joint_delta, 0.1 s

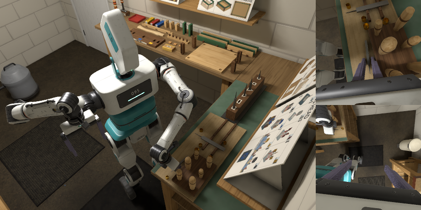R joints -4 117 43 115 133 -107 44, 290 -324 346, 0 0 -100, 1 -100 0, 128. L joints 92 -9 -110 65 -84 96 170, 451 15 26, -5 40 -91, 99 15 1, 21. Torso joints 384. Base. Camera 1020 -362 1182, -62 34 -71, 57 82 -10

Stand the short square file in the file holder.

L499500500500500500498481 B500500500
